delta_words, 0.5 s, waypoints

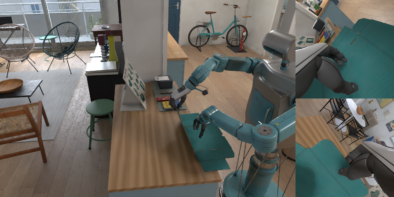R 145 640 999, -4 98 17, -98 -1 -20, 0, tips 14 43 124, 21 54 125, 2 54 126. L 286 832 1029, -14 99 -3, 10 -2 -100, 62, tips 15 -8 124, 21 -85 125, 4 -85 125. Base. Camera 1737, -1 50 86, 100 2 0

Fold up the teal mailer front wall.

R left 7 down 1 away 1 cw 1 tipright 1t505536479i498472484m503482489 L right 0 close 1t500500501i500500500m500500500 B500500500
